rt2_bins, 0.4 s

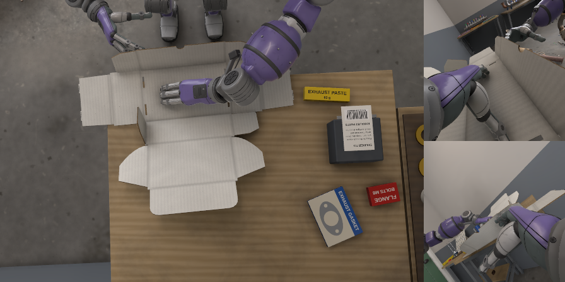R 332 -96 833, 16 98 -7, 94 -13 32, 96, tips 15 -12 123, 21 106 124, 4 106 125, -12 107 121. L 485 28 799, -16 -6 -99, -5 100 -5, 96, tips 15 37 105, 21 -129 107, 5 -126 109, -13 -131 104. Base. Camera 759 74 2057, -10 0 -99, 4 100 -1

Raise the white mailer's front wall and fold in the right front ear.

0 134 87 117 129 101 125 0 128 128 128 128 128 128 128 128 128 128 128 128 128 128 128 128 128 128 0 128 128 128 128 128 128 128 125 129 128 128 128 128 128 128
